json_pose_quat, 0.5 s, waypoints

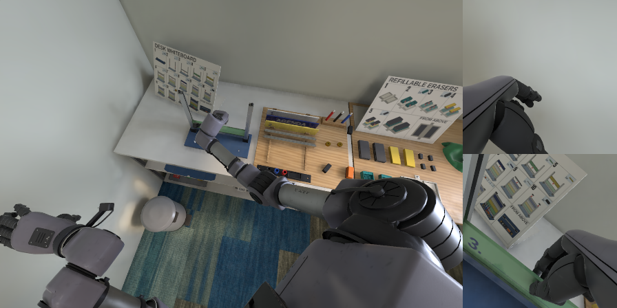R 603 -338 113, 3 -5 -100, 59 -81 6, 4, tips 15 38 125, 21 57 125, 5 56 126, -12 43 56, -28 40 51. L 560 273 397, 65 28 -71, -56 -45 -69, 96, tips 15 12 123, 26 -105 124, 5 -106 125, -16 -106 122, -40 -102 103. Base. Camera 202 -41 869, 29 -28 -92, -70 -71 0
{"right": {"position": [0.603, -0.338, 0.113], "rotation": [0.028, 0.950, 0.310, 0.009], "gripper": 0.004, "thumb": [0.015, 0.038, 0.125], "index": [0.021, 0.057, 0.125], "middle": [0.005, 0.056, 0.126], "ring": [-0.012, 0.043, 0.056], "little": [-0.028, 0.040, 0.051]}, "left": {"position": [0.560, 0.273, 0.397], "rotation": [0.299, -0.817, 0.432, -0.237], "gripper": 0.096, "thumb": [0.015, 0.012, 0.123], "index": [0.026, -0.105, 0.124], "middle": [0.005, -0.106, 0.125], "ring": [-0.016, -0.106, 0.122], "little": [-0.040, -0.102, 0.103]}, "base": [0.000, 0.000, 0.000]}

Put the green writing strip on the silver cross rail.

{"right": {"gripper": 0.012, "thumb": [0.015, 0.032, 0.124], "index": [0.021, 0.060, 0.125], "middle": [0.005, 0.061, 0.125], "ring": [-0.012, 0.041, 0.060], "little": [-0.028, 0.038, 0.054]}}
